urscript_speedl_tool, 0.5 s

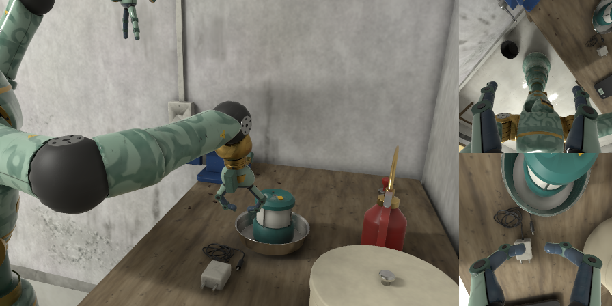R 26 307 592, 14 98 14, 93 -8 -35, 19, tips 0 -15 83, 0 14 83. L -219 15 873, 0 100 0, 48 0 -88, 83, tips 0 50 96, 0 -49 97. Camera 416, 0 31 95, 100 -1 0

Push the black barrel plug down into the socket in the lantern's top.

speedl(in_tool([-0.031, -0.012, 0.130, 0.02, -0.18, -0.09]), a=5) # right
rq_move(198) # right
set_thumb([0.000, -0.005, 0.005]) # right
set_index([0.000, 0.013, 0.010]) # right
speedl(in_tool([0.000, 0.000, 0.000, 0.00, 0.00, 0.00]), a=5) # left
rq_move(0) # left
set_thumb([0.000, 0.000, 0.000]) # left
set_index([0.000, 0.000, 0.000]) # left
